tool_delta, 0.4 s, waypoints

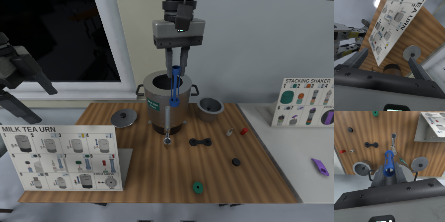R 27 152 316, 1 100 0, -97 1 -25, 27. L -329 194 225, 0 100 0, -34 0 94, 110. Base. Head 0 45. Camera 583, 0 71 71, 100 0 0

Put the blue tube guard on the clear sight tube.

R495524511499500498487 L500500499 E499499
